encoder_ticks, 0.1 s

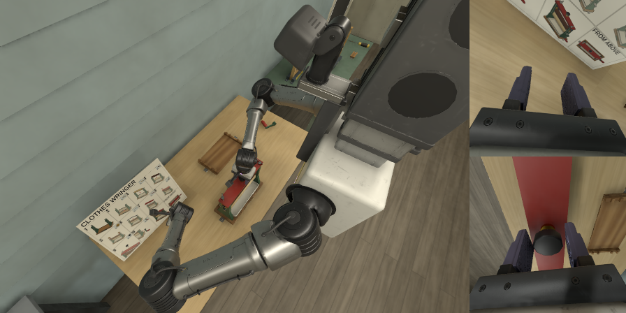R joints 67 17 -109 119 -123 80 17, 300 -7 244, 1 0 -100, 100 3 1, 47. L joints 62 51 -108 100 30 -51 -81, 485 300 161, 42 6 -91, 30 -95 8, 44. Torso joints 667. Base. Camera 120 449 1203, 24 -48 -85, -86 -51 4
2811,2242,805,3398,652,2955,2241,47,2749,2627,817,3187,2387,1470,1123,44,667,0,0,2048

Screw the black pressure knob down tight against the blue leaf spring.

2872,2219,741,3399,675,2891,1944,47,2749,2627,817,3187,2387,1470,1123,44,668,0,0,2048
